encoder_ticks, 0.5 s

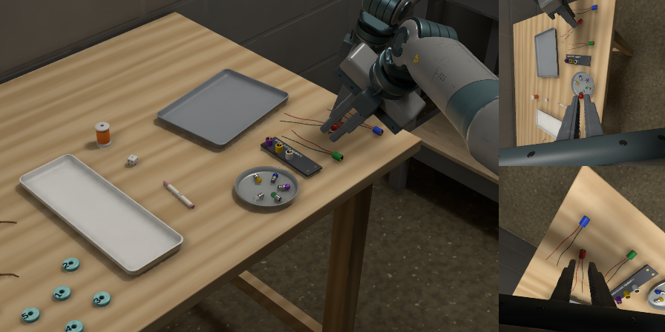R joints 45 72 -53 122 62 -88 -106, 516 -459 44, 23 -13 -97, 49 87 0, 26. L joints 98 10 -96 100 77 -54 143, 612 -181 201, 29 -50 -82, -64 54 -55, 9. Torso joints 692. Camera 942 858 956, -15 -78 -61, -98 17 1
2565,2873,1451,3438,2751,1050,846,26,3169,2166,951,3185,2926,1438,3674,9,692

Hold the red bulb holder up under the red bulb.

2540,2868,1439,3427,2725,1075,861,26,3168,2166,951,3185,2925,1438,3674,7,692
